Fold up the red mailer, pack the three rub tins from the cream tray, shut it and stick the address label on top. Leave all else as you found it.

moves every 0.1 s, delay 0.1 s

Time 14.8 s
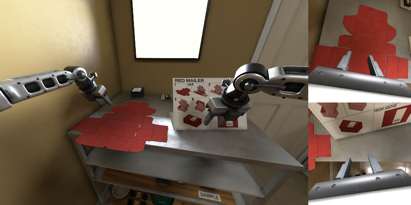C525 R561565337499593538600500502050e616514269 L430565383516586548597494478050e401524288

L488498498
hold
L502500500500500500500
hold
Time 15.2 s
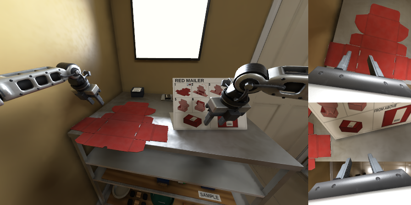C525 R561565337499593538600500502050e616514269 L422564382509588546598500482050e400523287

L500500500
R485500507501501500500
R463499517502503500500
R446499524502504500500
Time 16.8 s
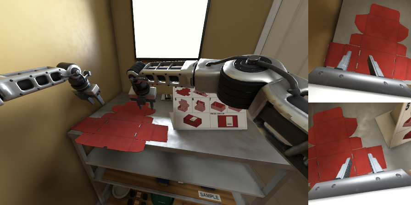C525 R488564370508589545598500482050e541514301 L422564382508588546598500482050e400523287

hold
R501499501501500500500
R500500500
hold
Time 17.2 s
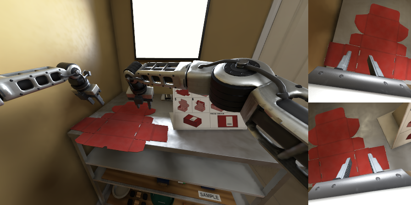C525 R488564370508588546598500483050e541514301 L422563382508588546598500482050e400523287

R501509501 L501509501
R503526502 L503526502e500506502
R504541502 L504541503
R505546503 L506546503
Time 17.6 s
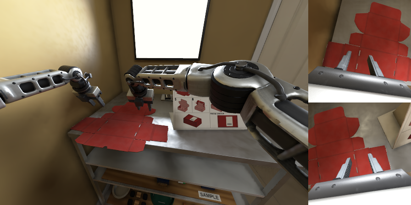C525 R489568371508588546598500482050e542516302 L422568383508588546598500482050e400524288

R505545502 L505545502
R504541502 L504542502
R503534501e499513502 L503535501
R501525501 L501525501
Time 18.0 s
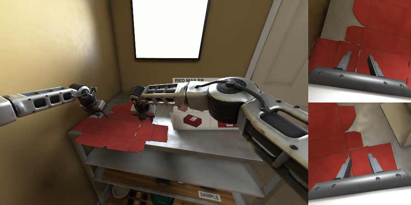C525 R491587372508588546598500482050e543524304 L424587384509588546598500482050e401532289

R500517500 L500516500
R500514500 L500514500
R501511500 L500512500
R500506500 L500506500
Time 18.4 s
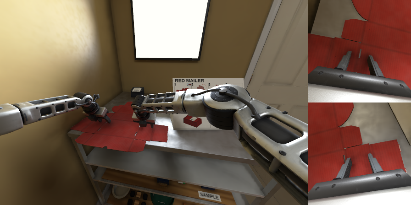C525 R491596372508588546598500482050e542528305 L425596384509588546598500482050e401536290

hold
hold
R501504492 L501505492
R502504485 L502504484
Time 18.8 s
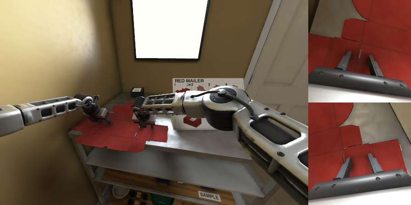C525 R491597372508588547598500482050e542529305 L425596384509588547598500482050e401536290

R503505480 L502504479
R503505480 L503504480
R505505481 L505504481
R507505481 L507504482
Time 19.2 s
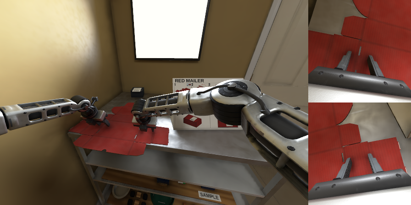C525 R492596365508588548598500483049e546525305 L426596377508588548598500482050e396535285

R512505486 L511504486498499500500
R516505491 L515504490
R520505495498500500500 L519504493
R521505498 L520504495499499500500
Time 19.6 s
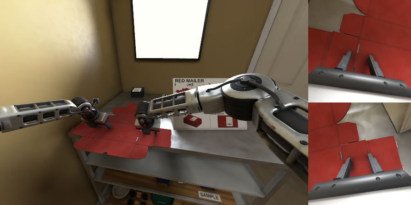C525 R497597360508588547599500483049e552522305 L431596372508588547599500483050e394533284

R521505499499499500500 L520504496
R520505500 L518504496
R514505500 L512504498
L505504500499500500500
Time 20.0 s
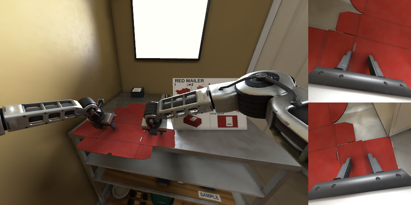C525 R504597359507588547599500484049e559520305 L438596370507588547599500484050e395533285

Le502496501
L501504500
hold
R503504500 L501504499
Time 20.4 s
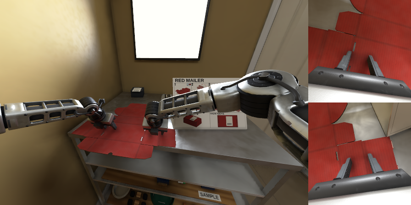C525 R505596359507588547599500484049e560520305 L438596370507588547599500484050e396531286

R503504495 L502504494
R504504489 L503504488
R505505485 L504504485
R507505486 L505504486
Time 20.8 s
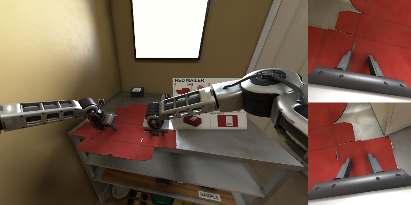C525 R505596357507588548599500484049e561519304 L439596367507588547599500484050e395531284

R510505490498500500500 L508504490
R514505494498499500500e512496498 L512504493498499500500
R517505497 L515504494
R517505498 L515504496499499500500
